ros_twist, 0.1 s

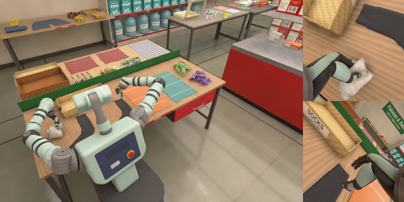R 602 -371 847, 0 0 -100, 100 0 0, 50, tips 13 8 105, 17 71 105, 4 71 106. L 608 168 806, -66 24 -72, -67 25 70, 4, tips 14 -31 104, 17 -47 106, 4 -48 104. Base. Camera -524 226 1814, 59 -50 -64, -65 -76 0

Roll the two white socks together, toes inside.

right_twist: {linear: {x: 0.000, y: 0.000, z: 0.000}, angular: {x: 0.00, y: 0.00, z: 0.00}}
right_gripper: {position: 0.050}
right_thumb: {thumb_x: 0.000, thumb_y: 0.000, thumb_z: 0.000}
right_index: {index_x: 0.000, index_y: 0.000, index_z: 0.000}
right_middle: {middle_x: 0.000, middle_y: 0.000, middle_z: 0.000}
left_twist: {linear: {x: 0.018, y: -0.005, z: -0.038}, angular: {x: 0.04, y: 0.11, z: 0.03}}
left_gripper: {position: 0.000}
left_thumb: {thumb_x: 0.000, thumb_y: 0.000, thumb_z: 0.000}
left_index: {index_x: 0.000, index_y: 0.000, index_z: 0.000}
left_middle: {middle_x: 0.000, middle_y: 0.000, middle_z: 0.000}
cmd_vel: {linear: {x: 0.000, y: 0.000}, angular: {z: 0.00}}
